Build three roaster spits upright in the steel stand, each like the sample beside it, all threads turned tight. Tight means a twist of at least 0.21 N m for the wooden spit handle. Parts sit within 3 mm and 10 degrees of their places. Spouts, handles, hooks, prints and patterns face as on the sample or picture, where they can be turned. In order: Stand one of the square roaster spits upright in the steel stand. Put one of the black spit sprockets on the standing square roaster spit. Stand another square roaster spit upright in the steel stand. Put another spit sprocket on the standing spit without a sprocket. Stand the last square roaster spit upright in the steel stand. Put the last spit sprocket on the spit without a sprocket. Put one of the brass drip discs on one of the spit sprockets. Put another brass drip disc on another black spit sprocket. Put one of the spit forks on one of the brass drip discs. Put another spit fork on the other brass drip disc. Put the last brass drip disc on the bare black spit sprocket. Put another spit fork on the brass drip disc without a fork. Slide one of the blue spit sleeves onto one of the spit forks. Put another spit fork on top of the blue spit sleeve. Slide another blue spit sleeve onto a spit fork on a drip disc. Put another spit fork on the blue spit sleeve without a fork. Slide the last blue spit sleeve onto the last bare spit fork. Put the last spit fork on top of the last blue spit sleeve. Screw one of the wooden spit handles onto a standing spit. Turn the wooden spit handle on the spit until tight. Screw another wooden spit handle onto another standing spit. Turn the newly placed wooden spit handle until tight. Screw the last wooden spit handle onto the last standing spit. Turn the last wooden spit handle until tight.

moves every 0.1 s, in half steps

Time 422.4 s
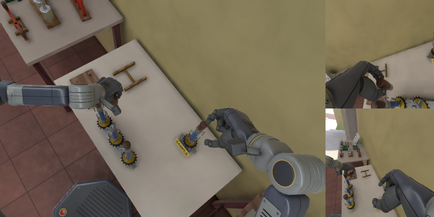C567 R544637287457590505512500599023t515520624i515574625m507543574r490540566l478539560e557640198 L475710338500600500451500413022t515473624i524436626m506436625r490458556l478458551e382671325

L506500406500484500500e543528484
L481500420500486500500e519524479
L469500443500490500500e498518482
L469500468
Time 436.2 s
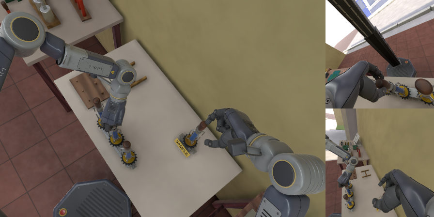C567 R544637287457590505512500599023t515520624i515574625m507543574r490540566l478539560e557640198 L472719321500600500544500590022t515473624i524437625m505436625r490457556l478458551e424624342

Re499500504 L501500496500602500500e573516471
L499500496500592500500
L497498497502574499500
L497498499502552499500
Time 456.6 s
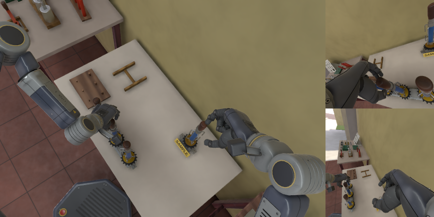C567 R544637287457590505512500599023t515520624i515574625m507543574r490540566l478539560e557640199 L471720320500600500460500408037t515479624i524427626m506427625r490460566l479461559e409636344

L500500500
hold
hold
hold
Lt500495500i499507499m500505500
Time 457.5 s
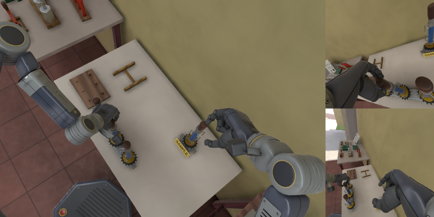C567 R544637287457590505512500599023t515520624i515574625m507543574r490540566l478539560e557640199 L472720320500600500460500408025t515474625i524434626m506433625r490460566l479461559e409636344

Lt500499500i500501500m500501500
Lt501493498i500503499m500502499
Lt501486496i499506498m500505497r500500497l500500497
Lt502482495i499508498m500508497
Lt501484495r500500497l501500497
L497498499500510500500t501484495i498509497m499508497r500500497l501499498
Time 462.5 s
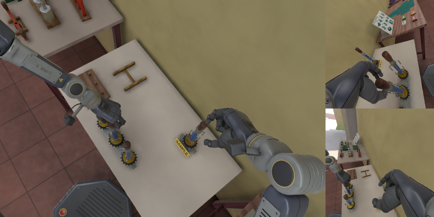C567 R543637287457590505512500599023t515520624i515574625m507543574r490540566l478539560e557640199 L471720319500600499403500523037t515480624i524427625m506428625r490460566l479460559e401609344

L501498502501450497500e537482492
L501498502502456499500e516498499
L496500501500458500500
L497500499499442498500e509528503
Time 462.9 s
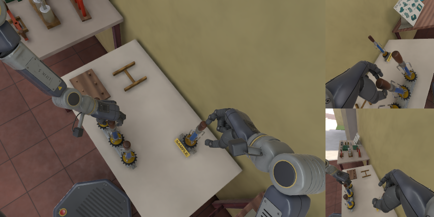C567 R544637287457590505512500599023t515520624i515574625m507543574r490540566l478539560e557640199 L472720320500600500401500487037t515480624i524427625m506428625r490460566l478461559e407606343

L499500498501416497500e491570511
L497500499501404502500e478612511
L496500499499400503500
L496500499501412502500
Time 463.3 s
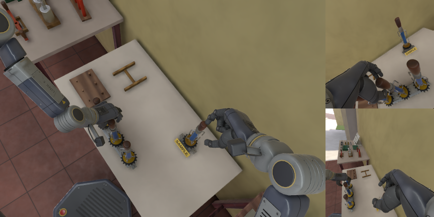C567 R543637287457590505512500599023t515520624i515574625m507543574r490540566l478539560e557640199 L472720320500600499432500427037t515480624i524427625m506428625r490460566l478461559e405626345

L499498498502432499500e539562490
L502498499502460499500
L500500500502484499500
hold
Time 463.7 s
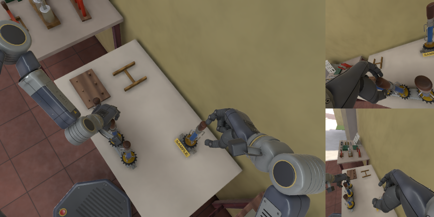C567 R544637287457590505512500599023t515520624i515574625m507543574r490540566l478539560e557640199 L472720319500600500460500408037t515480624i524427625m506428625r490460566l478461559e410635344

hold
Lt500498500i500502500m501502500
Lt500495500i500505500m501505500
Lt500495500i500505500m500505500
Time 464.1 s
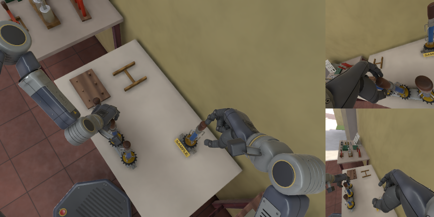C567 R544637287457590505512500599023t515520624i515574625m507543574r490540566l478539560e557640199 L471720320500600501460501408033t515478624i524429625m507430626r490460566l478461559e410635344

Lt500495500i500505500m500506500
Lt500496500i500505500m500506500
Lt500496500i500505500m500501500
L497498499t500498500i500501500m500502499
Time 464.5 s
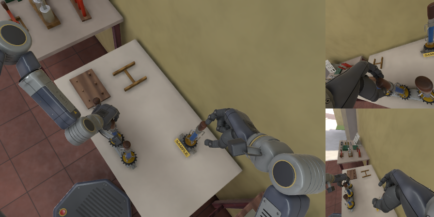C567 R544637287457590505512500599023t515520624i515574625m507543574r490540566l478539560e557640199 L472720320500600501460501408025t515474625i524435626m507434626r490460566l478461559e410635344

Lt500492498i499503499m500505498r500500499l501500499
Lt501487496i499506498m499508497r500500497l501500497
hold
Lt501487496i499507498r500500497l501500497
L497498499500516500500t501487497r500500497
L497498499500540500500r500500497l501499498e477466507
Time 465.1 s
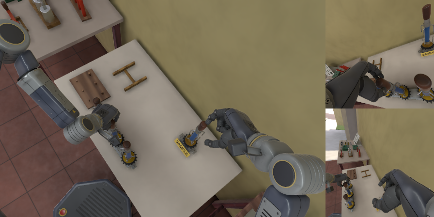C567 R544637287457590505512500599023t515520624i515574625m507543574r490540566l478539560e557640199 L472720320500600501452501412022t516473624i524435625m506435625r490460562l479461555e409634344

L497498499500566500500r500500497l500500498
L497498499498588501500e435442508
L496500499498598501500t499486496m501508497r500499497l500500498e430444503
L496500499499602498500t499484496i499508498l500499498
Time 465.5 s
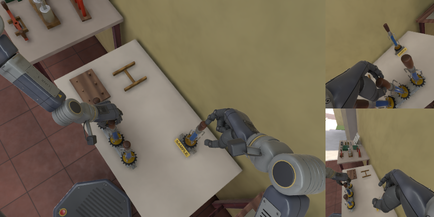C567 R543637287457590505512500599023t515520624i515574625m507543574r490540566l478539560e557640199 L472720320500600500408500461022t516473624i524435625m506435625r490460558l479461553e398623345

L497498499499602498500t499482495i499509498m500509497
L497498499500602500500r500499499l500499499
L500498500500602500500t500482495l500499499
L500498500500600500500r499499499e555474493
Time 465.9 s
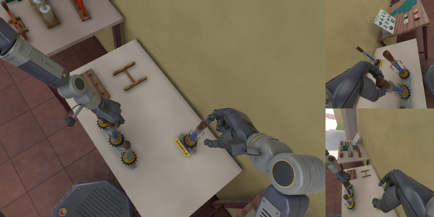C567 R544637287457590505512500599023t515520624i515574625m507543574r490540566l478539560e557640199 L472720320500600501407500537022t516473624i524436626m506435625r490459557l478459551e402608344

L499498496498600501500e547504498
L496498495498600501500e530532503
L497498497500600500500r500498499l500499500e521558506
L497498497500600500500e525574505
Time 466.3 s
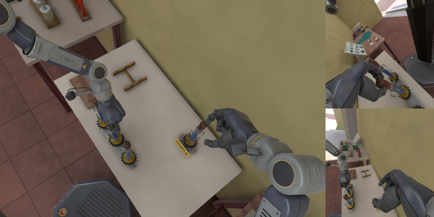C567 R544637287457590505512500599023t515520624i515574625m507543574r490540566l478539560e557640199 L472720320501600501459500591022t516473624i524436626m506436626r490457556l478458551e409613344

L497500499501600502500e547564498
Re501498502 L499500498501600502500e566550490
L499500496498600501500
L498498494498600501500
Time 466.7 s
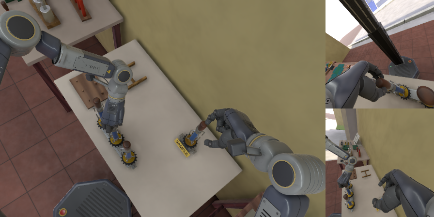C567 R544637287457590505512500599023t515520624i515574625m507543574r490540566l478539560e557640198 L472720320500600500534500594022t516473624i524436626m506436626r490457556l478458551e421624342

L498500494500600500500
L499500496500600500500e568514470
L497498497500588500500e549514476
L496498495500568500500
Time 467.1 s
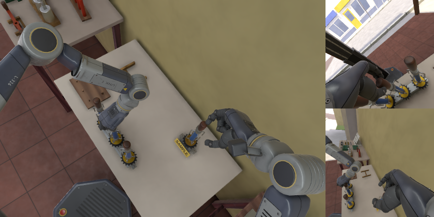C567 R544637287457590505512500599023t515520624i515574625m507543574r490540566l478539560e557640198 L472720320500600500586500550022t516473624i524436626m506435626r490457556l478458551e435626337

L496500495500540500500t499483495
L497498499502516499500t499488497i499506498m500506498
L497498499
hold
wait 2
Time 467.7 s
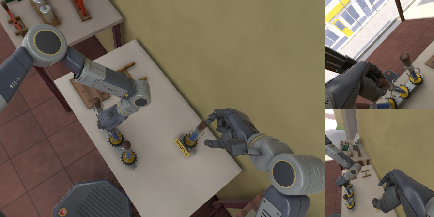C567 R544637287457590505512500599023t515520624i515574625m507543574r490540566l478539560e557640198 L472720320500600500592500539022t516473624i524436625m506435626r490457556l478458551e438625335

L497498497
hold
L495498497
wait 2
L497498499500498500500t498488497
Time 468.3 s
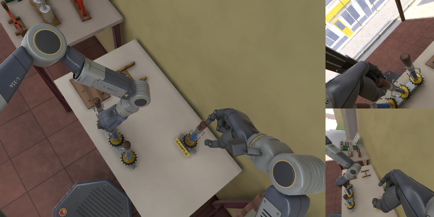C567 R544637287457590505512500599023t515520624i515574625m507543574r490540566l478539560e557640198 L471720320500600500592500539022t516473624i524436625m506435626r490457556l478458551e438625335

L497498499500494500500t499495499i499502499m500503499
L497498499500476500500t500501500i500499500m500499500
L497498499500452500500t500502500i500498500m500498500
L496500501499426498500t501503500i500497500m500497500
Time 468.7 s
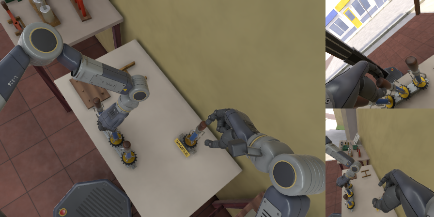C567 R544637287457590505512500599023t515520624i515574625m507543574r490540566l478539560e557640198 L472720319500600500578500562027t515476625i524434625m506434626r490457556l478458551e435626337

L496500501499406498500t501503500i500496500m500496500
L496500499500398500500t500505500i500494500m500493500r500501502l500501501
L496498499500398500500t500503500m500495500r500500504l501502505
L496498499499398498500r500501504l500501503
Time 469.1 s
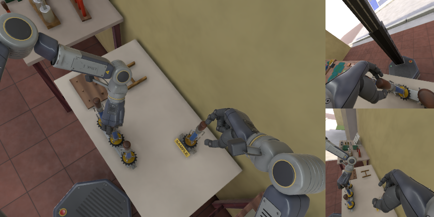C567 R544637288457590505512500599023t515520624i515574625m507543574r490540566l478539560e557640198 L472720320500600500512500599037t515480625i524428625m506427626r490457559l478460554e418627343

L497498499499396498500r500503504l501501505
L497498499500396500500r500502504l501501504
L497498499500398500500r500501505
L497500499499398498500t500499500m500500499l500500502
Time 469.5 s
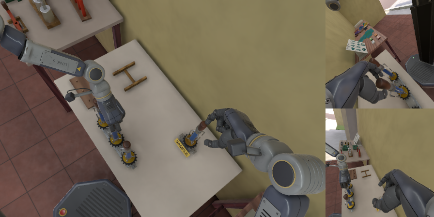C567 R543637287457590505512500599023t515520624i515574625m507543574r490540566l478539560e557640198 L472720320499600500438500578038t515480625i524427625m506427626r490460565l479461558e398624345

L497500499499396498500
L499500496500398500500l500500501
L501498496499404498500
L504496499501420497500e570440491
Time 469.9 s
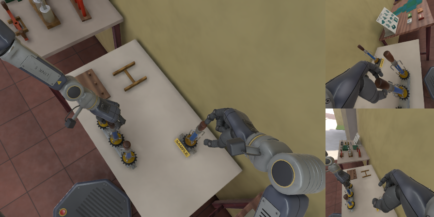C567 R543637287457590505512500599023t515520624i515574625m507543574r490540566l478539560e557640198 L471720319500600499401501515037t516479625i524427625m506427625r490460566l479461559e401609344

L503498501502438499500e542476495
L497500503503448501500e522504497
L496500501502450499500e511514503
L498498501501436497500e498546507
